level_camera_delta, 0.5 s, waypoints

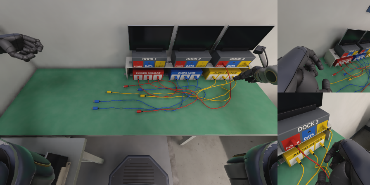R 522 437 418, -23 88 41, 88 1 47, 11, tips 17 29 107, 17 66 108, 6 44 74, -10 40 66, -21 39 60. L -384 267 374, 81 56 -16, -19 -1 -98, 12, tips 18 -28 107, 17 -66 108, 6 -43 74, -10 -40 66, -21 -39 59. Base. Head 0 54. Camera 1406, 0 81 59, 100 0 0

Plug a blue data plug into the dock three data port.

R306520474500464500501t500499500i500500500m500500500r500500500l500500500 L500499500500500500501t500500501i500500500m500500500r500500500l500500499 B500500500 E499499
